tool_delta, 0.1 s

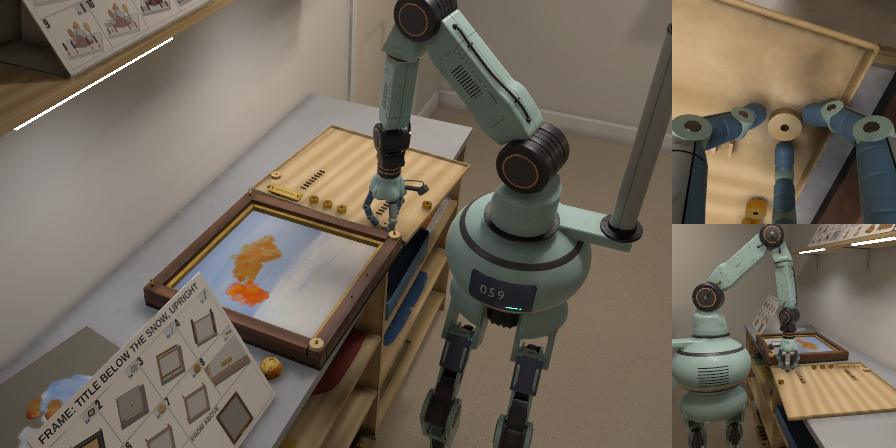R 143 1089 1521, 0 100 0, -70 0 -71, 35, tips 0 -26 147, 22 13 147, -22 13 146. Base. Camera 1110, 1 59 81, 100 -1 0

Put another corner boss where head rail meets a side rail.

R500500499500500500497t500502500i498499500m502499500
